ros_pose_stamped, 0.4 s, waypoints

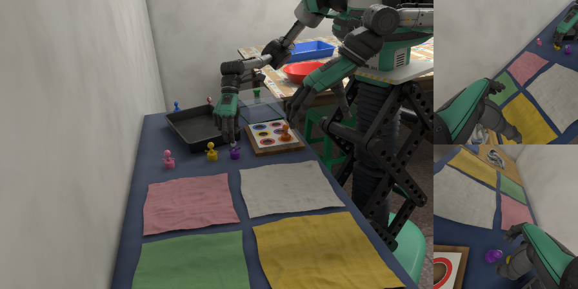R 487 -128 89, -1 -1 -100, 71 70 -1, 54, tips 15 12 124, 24 82 125, 6 81 125, -10 41 66, -21 39 60. L 481 296 285, 0 -1 -100, -87 49 0, 96, tips 15 12 123, 21 -106 124, 4 -106 125, -13 -107 122, -28 -104 102. Base. Camera 968 875 608, -34 -83 -44, -89 43 -11
right_pose: {position: {x: 0.4873, y: -0.1285, z: 0.0888}, orientation: {x: -0.387, y: -0.922, z: 0.007, w: 0.003}}
right_gripper: {position: 0.0540}
right_thumb: {thumb_x: 0.0148, thumb_y: 0.0124, thumb_z: 0.1242}
right_index: {index_x: 0.0235, index_y: 0.0815, index_z: 0.1250}
right_middle: {middle_x: 0.0063, middle_y: 0.0813, middle_z: 0.1251}
right_ring: {ring_x: -0.0097, ring_y: 0.0407, ring_z: 0.0655}
right_little: {little_x: -0.0215, little_y: 0.0390, little_z: 0.0596}
left_pose: {position: {x: 0.4813, y: 0.2960, z: 0.2847}, orientation: {x: 0.507, y: -0.862, z: 0.003, w: 0.001}}
left_gripper: {position: 0.0960}
left_thumb: {thumb_x: 0.0151, thumb_y: 0.0120, thumb_z: 0.1231}
left_index: {index_x: 0.0211, index_y: -0.1057, index_z: 0.1242}
left_middle: {middle_x: 0.0040, middle_y: -0.1062, middle_z: 0.1253}
left_ring: {ring_x: -0.0125, ring_y: -0.1069, ring_z: 0.1216}
left_little: {little_x: -0.0281, little_y: -0.1044, little_z: 0.1022}
base: {forward: 0.0000, left: 0.0000, turn_left: 0.000}

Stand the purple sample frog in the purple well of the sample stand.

right_pose: {position: {x: 0.4883, y: -0.1292, z: 0.0248}, orientation: {x: -0.388, y: -0.922, z: 0.005, w: 0.000}}
right_gripper: {position: 0.0543}
right_thumb: {thumb_x: 0.0149, thumb_y: 0.0121, thumb_z: 0.1243}
right_index: {index_x: 0.0235, index_y: 0.0817, index_z: 0.1250}
right_middle: {middle_x: 0.0062, middle_y: 0.0809, middle_z: 0.1251}
right_ring: {ring_x: -0.0097, ring_y: 0.0406, ring_z: 0.0650}
right_little: {little_x: -0.0211, little_y: 0.0391, little_z: 0.0590}
left_pose: {position: {x: 0.4809, y: 0.2959, z: 0.2849}, orientation: {x: 0.507, y: -0.862, z: 0.003, w: 0.001}}
